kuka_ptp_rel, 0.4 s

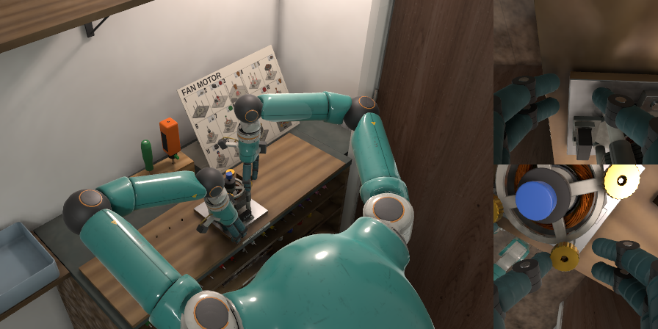R joints 122 64 -70 104 105 -98 112, 485 -134 133, -1 0 -100, 74 -67 -1, 32, tips 0 -28 146, 12 22 146, -12 21 146. L joints 132 50 -94 117 -84 57 105, 424 -31 43, 8 -28 -96, 98 19 3, 27, tips 0 23 146, 12 -21 146, -12 -22 146. Torso joints 364. Base. Camera -371 440 1046, 64 -42 -64, -56 -83 -1

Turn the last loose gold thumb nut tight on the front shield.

R: PTP_REL {A1 -0.04, A2 1.23, A3 1.41, A4 6.97, A5 1.46, A6 0.44, A7 5.96}
R: GRIP(27.8)
R: SET_thumb({thumb_x 0.0, thumb_y 0.9, thumb_z 0.2})
R: SET_index({index_x 0.0, index_y 1.0, index_z -0.4})
R: SET_middle({middle_x 0.0, middle_y 1.2, middle_z -0.2})
L: PTP_REL {A1 0.20, A2 -0.15, A3 0.02, A4 0.24, A5 -0.16, A6 0.05, A7 0.50}
L: GRIP(29.0)
